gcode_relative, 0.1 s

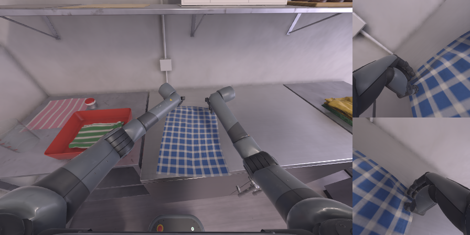R 731 -241 17, -1 0 -100, 100 -8 -1, 22, tips 17 26 124, 25 65 125, 6 64 124, -14 62 121. L 757 28 17, -1 1 -100, -100 8 1, 24, tips 17 -26 124, 25 -67 124, 6 -64 124, -14 -64 121. Base. Head 0 46. Camera 129 1 557, 70 0 -72, 0 -100 0

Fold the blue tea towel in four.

T1 G91 G1 X-0.6 Y0.4 Z0.0 A0.0 B0.0 C0.0 S12.8
T1 M100 (thumb) 0.0 1.4 0.0
T1 M100 (index) -0.2 -1.8 0.0
T1 M100 (middle) 0.0 -1.5 0.0
T1 M100 (ring) 0.2 -1.9 0.4
T2 G91 G1 X-0.4 Y0.0 Z0.0 A0.0 B0.0 C0.0 S16.1
T2 M100 (thumb) 0.0 -1.1 0.0
T2 M100 (index) -0.1 1.2 0.0
T2 M100 (middle) 0.0 1.5 0.0
T2 M100 (ring) 0.1 1.5 0.0
